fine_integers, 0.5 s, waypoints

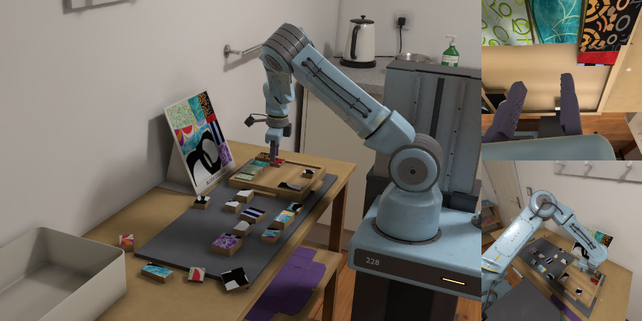R -197 -449 91, 0 -1 -100, -98 -20 1, 42. Camera 1424 166 757, -85 -38 -37, -42 91 3
-19705,-44861,9132,24299,-19796,11,4221

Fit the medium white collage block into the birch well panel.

-5110,-42943,9029,28933,-12225,-27,4032
